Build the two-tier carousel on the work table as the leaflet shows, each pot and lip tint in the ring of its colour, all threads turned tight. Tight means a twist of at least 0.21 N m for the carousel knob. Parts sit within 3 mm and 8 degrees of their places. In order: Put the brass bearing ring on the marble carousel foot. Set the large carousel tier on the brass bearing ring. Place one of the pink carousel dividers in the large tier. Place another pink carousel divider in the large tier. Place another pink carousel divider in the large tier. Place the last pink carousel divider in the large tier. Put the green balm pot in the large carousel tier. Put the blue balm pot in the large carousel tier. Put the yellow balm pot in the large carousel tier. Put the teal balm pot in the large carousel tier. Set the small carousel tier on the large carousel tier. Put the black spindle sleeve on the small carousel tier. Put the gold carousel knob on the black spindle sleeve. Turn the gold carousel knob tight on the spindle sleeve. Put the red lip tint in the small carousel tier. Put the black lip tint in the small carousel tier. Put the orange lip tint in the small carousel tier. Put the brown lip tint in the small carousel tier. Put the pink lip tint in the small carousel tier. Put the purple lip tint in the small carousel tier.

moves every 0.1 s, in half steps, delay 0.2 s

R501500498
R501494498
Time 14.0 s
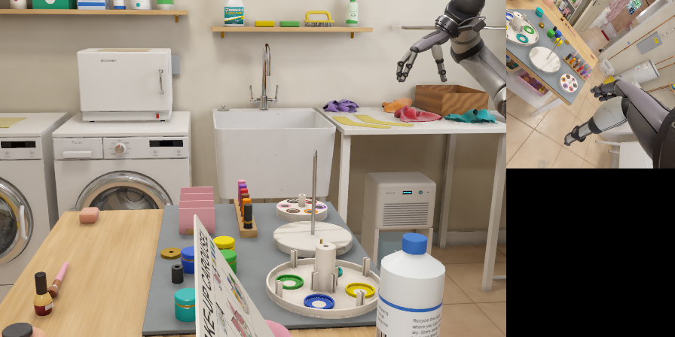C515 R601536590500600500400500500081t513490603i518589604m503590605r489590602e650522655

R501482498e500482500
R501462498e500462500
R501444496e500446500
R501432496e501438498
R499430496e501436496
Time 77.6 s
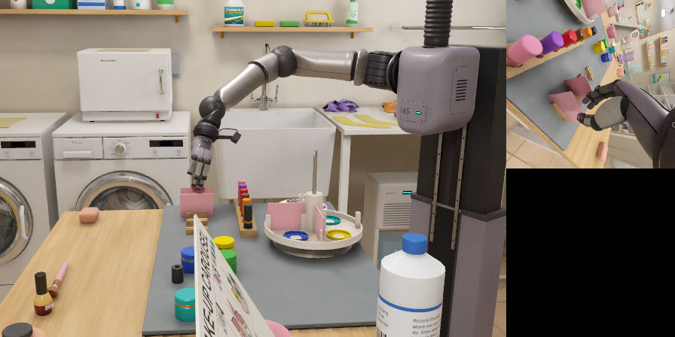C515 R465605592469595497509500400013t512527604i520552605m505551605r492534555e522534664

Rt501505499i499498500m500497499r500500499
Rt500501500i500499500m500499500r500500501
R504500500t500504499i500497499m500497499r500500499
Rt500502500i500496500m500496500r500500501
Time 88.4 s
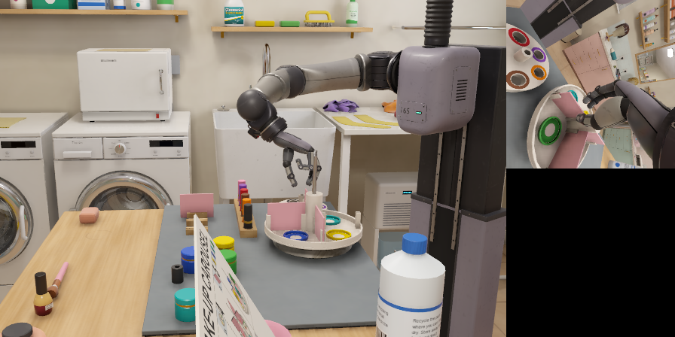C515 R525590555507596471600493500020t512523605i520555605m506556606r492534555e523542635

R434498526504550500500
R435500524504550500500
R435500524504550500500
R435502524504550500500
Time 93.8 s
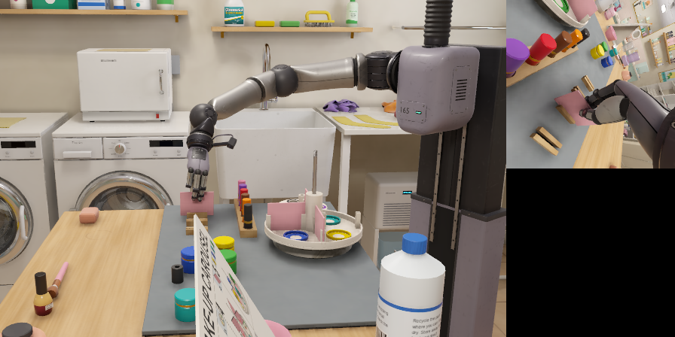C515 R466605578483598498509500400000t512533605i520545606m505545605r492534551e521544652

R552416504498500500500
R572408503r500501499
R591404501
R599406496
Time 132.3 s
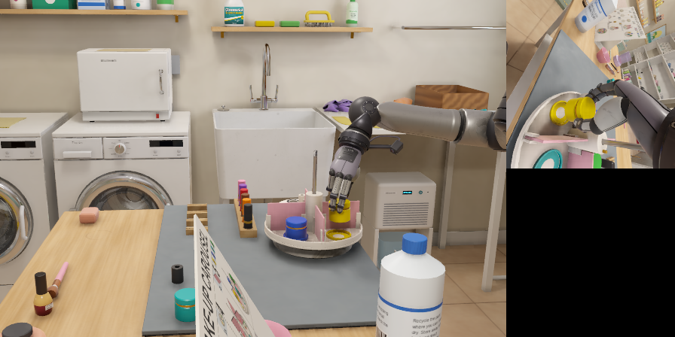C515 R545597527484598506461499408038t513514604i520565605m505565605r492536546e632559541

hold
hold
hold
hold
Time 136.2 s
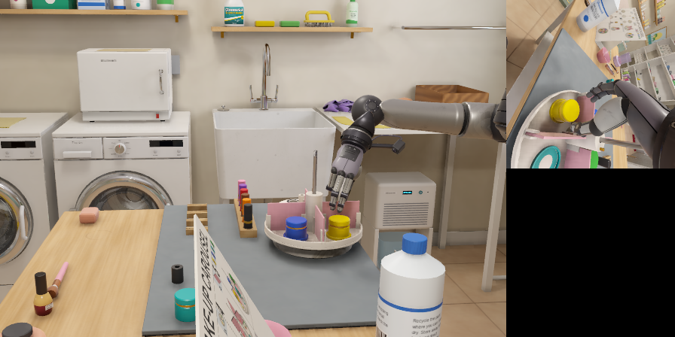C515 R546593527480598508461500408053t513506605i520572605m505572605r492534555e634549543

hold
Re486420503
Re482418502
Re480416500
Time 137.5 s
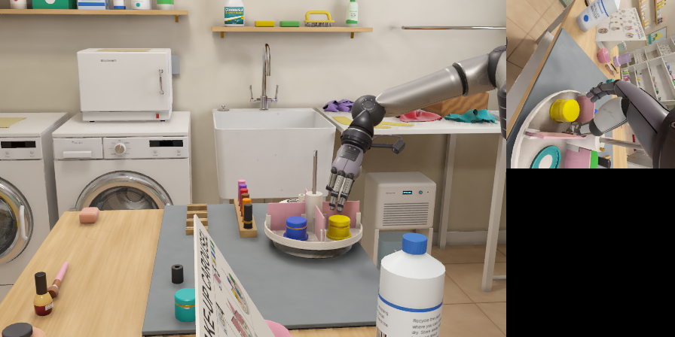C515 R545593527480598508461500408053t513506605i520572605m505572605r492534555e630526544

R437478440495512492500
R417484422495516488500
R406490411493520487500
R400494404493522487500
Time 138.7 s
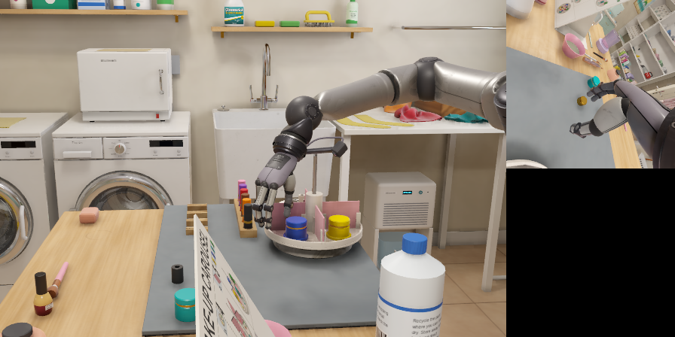C515 R505591489501600500436500423058t513505605i520575605m505575605r492534555e584536540

R399516404491522489500e397562420
R399520404491522491500e404558411
R402524406489520491500e411552403
R410528413489518493500e421542402
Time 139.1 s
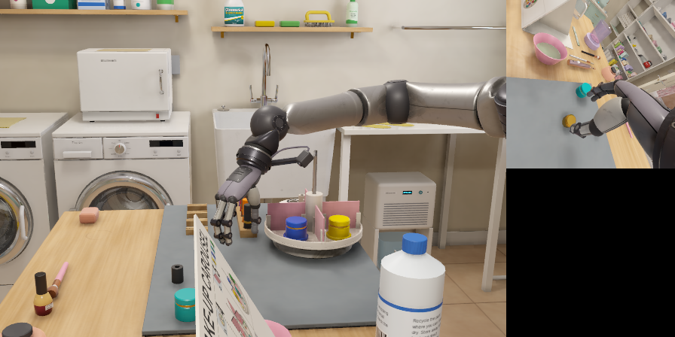C515 R491593476506600494428500430058t513505605i520575605m505575605r492534555e567546528

R424532425491516493500e438534408
R446536447494512497500
R466536467498508498500
R484528486
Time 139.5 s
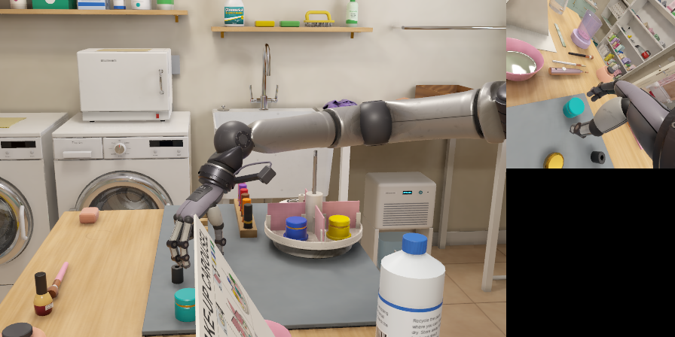C515 R476599461511599487421500438058t513505605i520575605m505575605r492534555e556552514

hold
hold
hold
hold
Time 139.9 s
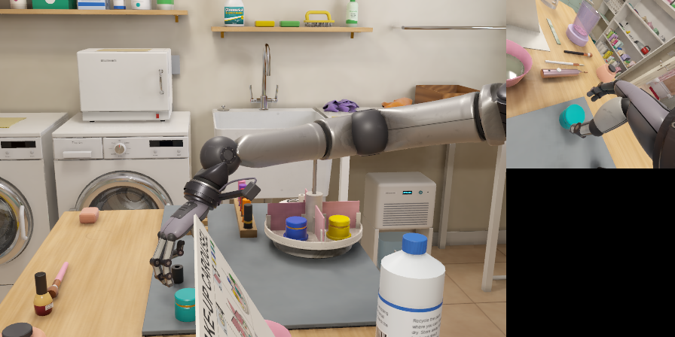C515 R474602459511598486420500440058t513505605i520575605m505575605r492534555e554554510

hold
hold
hold
R504496500
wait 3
R502512500
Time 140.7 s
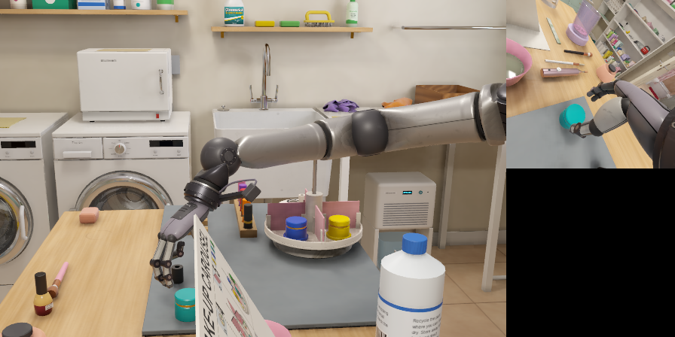C515 R474602460511599487420500440058t513505605i520575605m505575605r492534555e554554511

R504526500498502500500t500501500i500499500
R504540498t500505500i500497500m500497500
R504544498t500503500i500496500
R502540498t500504500i500495500m500495500
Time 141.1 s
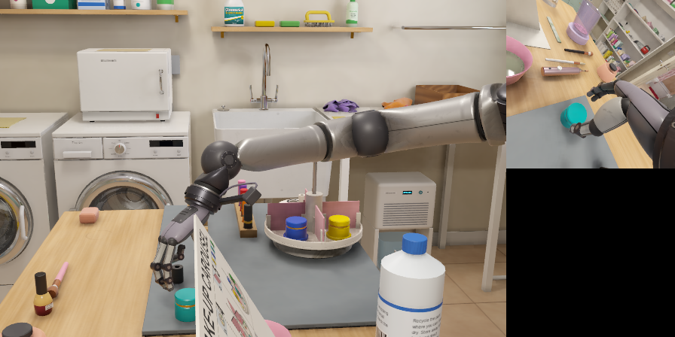C515 R474606460511598486420500440056t513506605i520574605m505574605r492534555e555555511

R502532500t500503500i500498500m500498500
Rt500508499i500496500m500496499r500500499
R502510500t500501500i500499500m500499500r500500501
Rm500499500
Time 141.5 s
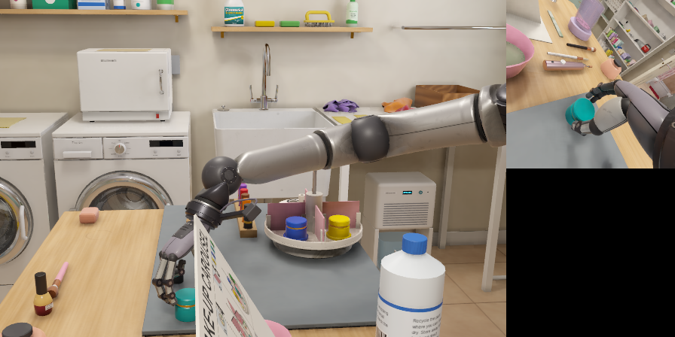C515 R474612460511598486420500440045t513512604i520569605m505569605r492534555e555557509

Rt500503500i500496500m500496500r500500501
Ri500495500m500495500
Ri500495500m500495500
Rt500499500i499500500m500498500
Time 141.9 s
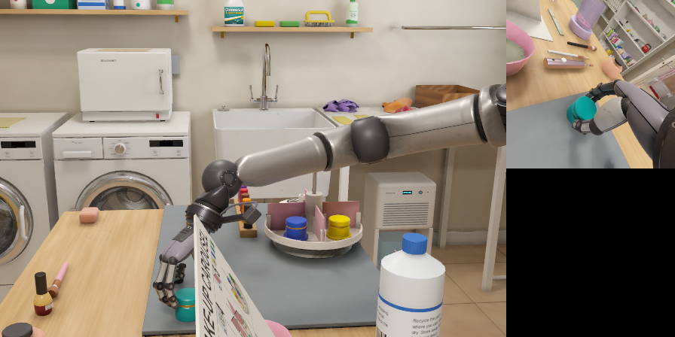C515 R474612460511598486420500440041t513513604i520566605m505567605r492534556e555557509

Rt500504500i500498500r500500499
Rt500509499i499496499m500497499r500500498
R502494500t501513498i500494499m500496499r500500497
R502484500
R499470506t501512498i500494499m500495499r500500498
R491460529500506500500m500494499r500500498
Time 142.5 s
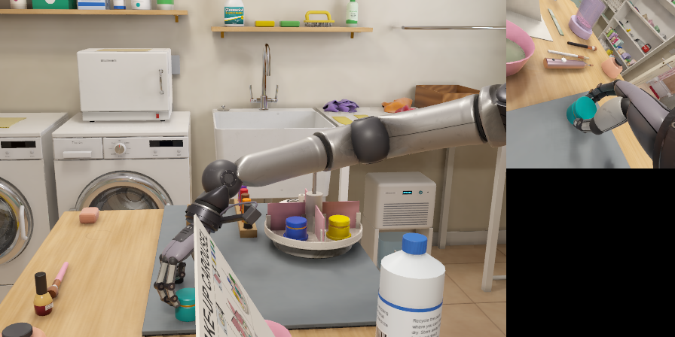C515 R474612460511598486420500440038t513514604i520565605m505565605r492534553e555557509

R482456556500512500500r500500498e504486516
R475450587500522500500r500500498e509482525
R473446607500526500500e515480531
R475442623500532500500r500500498
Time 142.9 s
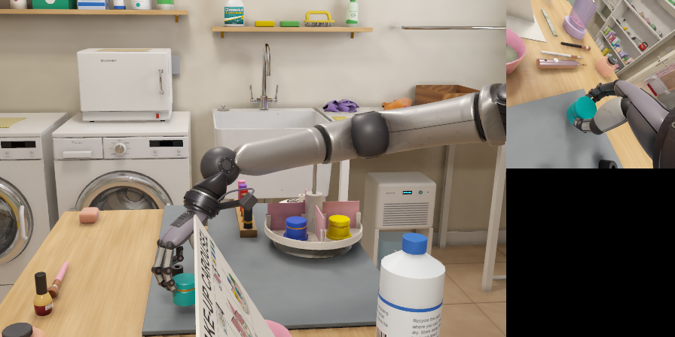C515 R471604469510598485416500446038t513515604i521565605m505565605r492534551e555554512

R479438627500534500500
R485436630500536500500
R493436629500538502500r500501498
R504436630500542502500
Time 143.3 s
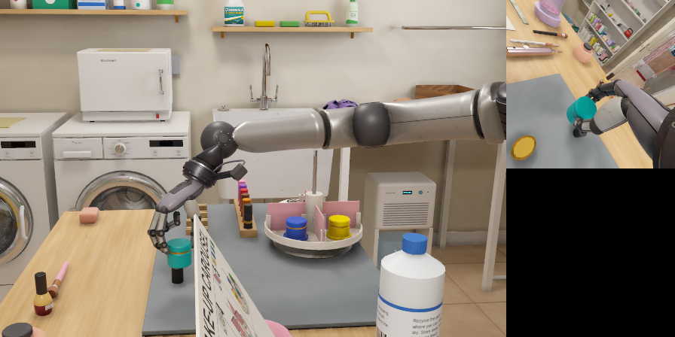C515 R467596487507598483408500460038t513514604i521565605m505565605r492534549e558550518

R511436630502544500500
R523434626502546500500
R533436623500546500500i499494500r499501499
R545436620500548500500
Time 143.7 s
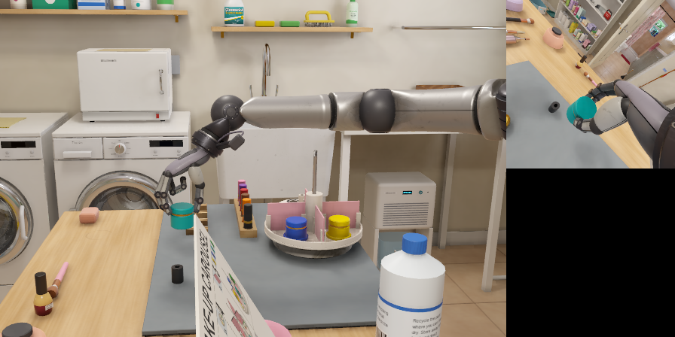C515 R468585510502598483401500486038t513514604i521565605m505565605r492535547e564544526

R556438617500548500500
R570442609500550500500
R581448600500550500500
R592454591500550500500
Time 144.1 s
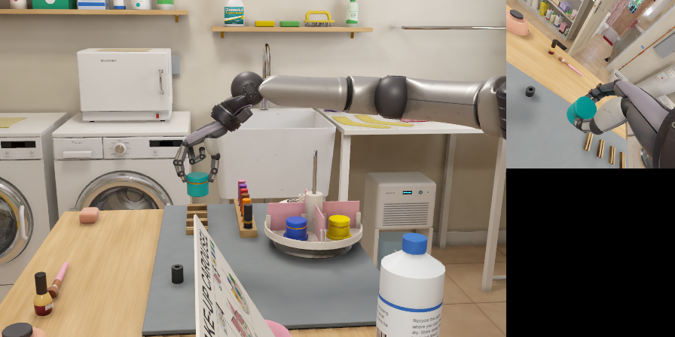C515 R475577527498598483400500510038t513515604i520565606m505565605r491536547e574539535

R601460582500550500500e605456545
R612466573500550500500e613448539
R623474562500550500500
R632484551500548500500
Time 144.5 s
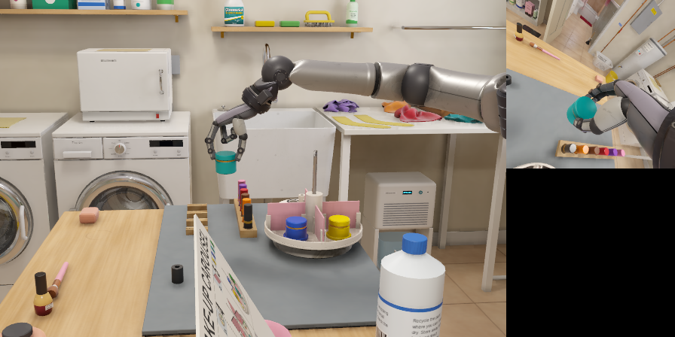C515 R491571541493598484407499537038t513515604i520565606m505565605r491536547e591532543

R637494540500546500500
R640510530500544500500
R639524522500542498500
R636542512500538498500
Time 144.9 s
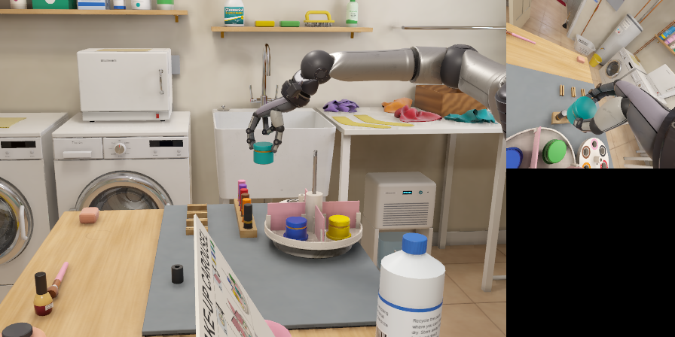C515 R512569549488598487420498560038t513515604i520565606m505565605r491536547e612524545

R629558505500534498500
R616578498500528498500
R600594494498524498500
R575606490498518500500
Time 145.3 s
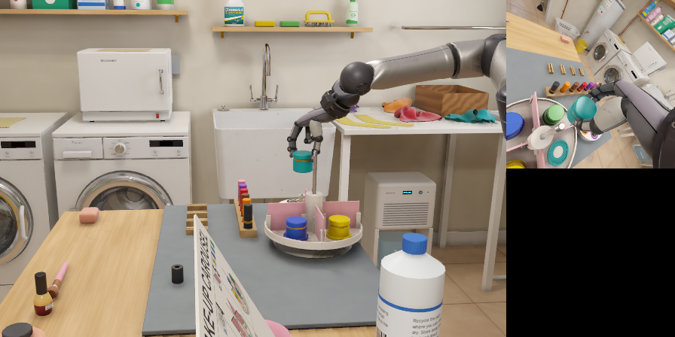C515 R535579551486598490434498576038t513515604i520565606m505565605r491536547e629520543

R553608490
R531596491500506500500
R515574494
R506546495
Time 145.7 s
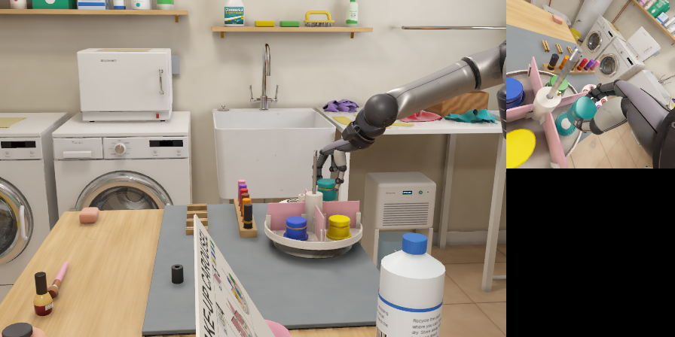C515 R543594550485598490440499580038t513515604i520565606m505565605r491536547e634523542

hold
hold
hold
hold
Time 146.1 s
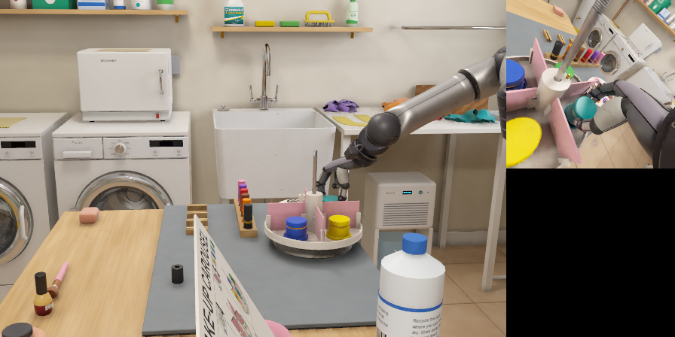C515 R544600550485598490440499580038t513515604i520565606m505565605r491536547e633525543

hold
hold
R498500496
hold
Rt502511499r500501500
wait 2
R498500496
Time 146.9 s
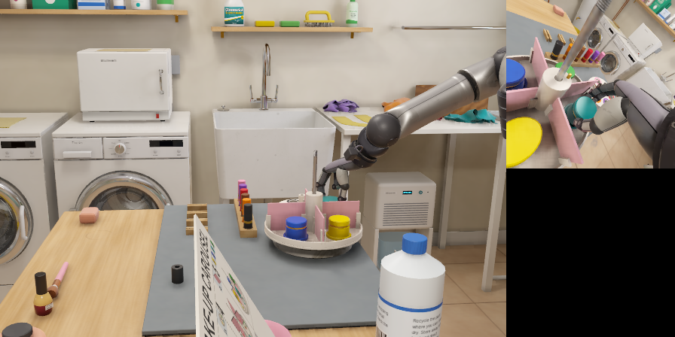C515 R543600550485598490440499580038t513514605i520565606m505565605r491536547e633526543

R498506496
R500510496
R500512498e494500503
R500514498e492500503
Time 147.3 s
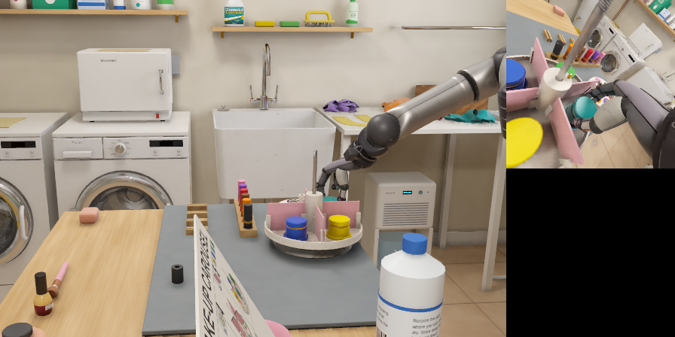C515 R543601550485598490440499580038t514514605i520565606m505565605r491537547e632526543

R500514498
R500512498
hold
hold
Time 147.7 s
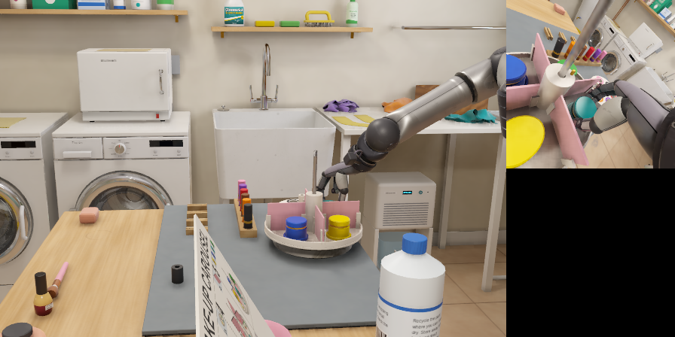C515 R543603550485598490440499580038t514514605i520565606m505565605r491537547e631526544

hold
Rt500508499i499495499m500497499
R500498496t500502500i500499500m500499500
Rt500499500i500501500m500501500
R500494498t500498500i500502500m500502500
R500480498t500497500i500503500m500503500
R500462498t500495500i500505500m500504500
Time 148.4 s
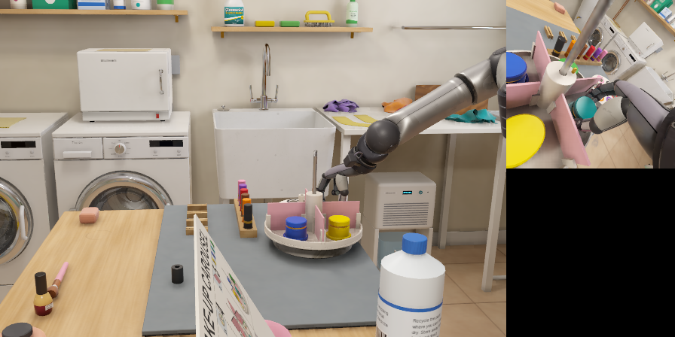C515 R543603550485598490440499580042t514512605i520567606m505567605r491537547e631526544

R498444500t500494500i500505500m500505500r500499504
R497434506t499506500i500495500m500495500r501497509
R489444527t499505500i499495500m500495500
R479460552502500498500t499504500
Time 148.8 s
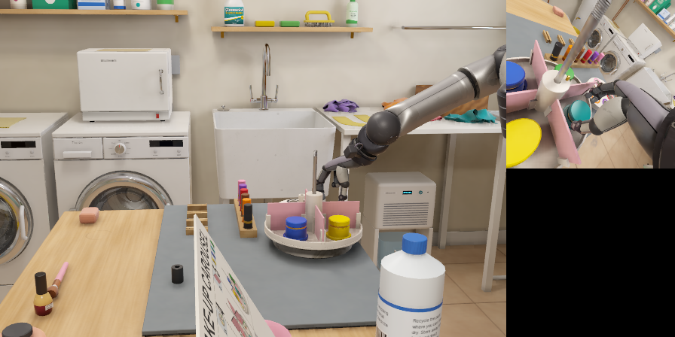C515 R543595550485598490440499580045t513511605i520568606m505568605r491534552e633524542

R468478582504500496500t500501500
R458490603503500494500t500506499i500497499m500497499r500500499
R456500617503500494500t500503500i500497500m500497500r499500500e439498512
R454506621503500494500t500503500m500498500
